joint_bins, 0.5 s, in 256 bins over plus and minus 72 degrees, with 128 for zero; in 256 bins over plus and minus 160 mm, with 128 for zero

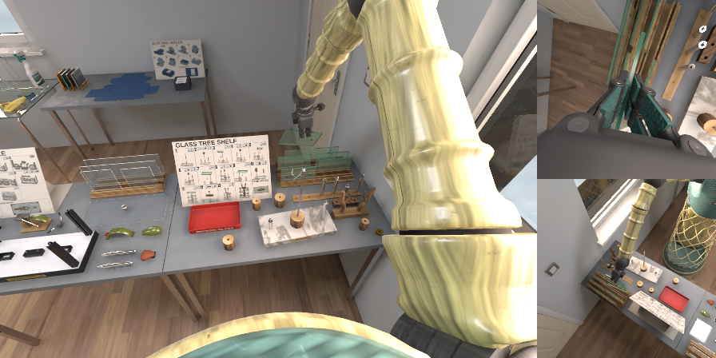R joints 125 18 -6 82 -36 -24 -61, 892 -521 286, 27 -26 -93, -91 24 -33, 6. Torso joints 810. Base. Head -23 45. Camera 126 -32 893, 65 -27 -71, -38 -92 0

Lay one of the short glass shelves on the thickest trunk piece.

148 120 110 161 130 180 141 0 128 128 128 128 128 128
